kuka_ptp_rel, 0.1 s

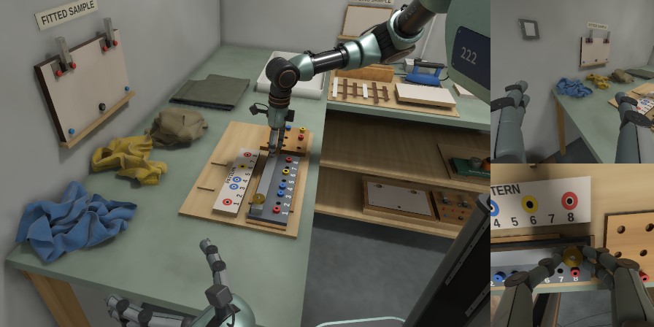R joints -20 48 107 45 -82 125, 332 -427 72, 0 0 -100, -37 -93 0, 30, tips 0 -24 146, 12 23 146, -12 23 146. L joints 5 7 86 91 -51 2, 593 103 229, 63 -77 -7, -77 -63 -5, 126, tips 0 75 145, 12 -74 147, -12 -74 147. Torso joints 855. Base. Camera 525 388 635, -10 -79 -60, -99 11 3

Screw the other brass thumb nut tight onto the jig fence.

R: PTP_REL {A1 -0.07, A2 -0.03, A3 0.19, A4 -0.07, A5 -0.12, A6 -12.03}
R: GRIP(32.0)
R: SET_thumb({thumb_x 0.0, thumb_y -1.0, thumb_z 0.1})
R: SET_index({index_x 0.0, index_y 1.1, index_z 0.1})
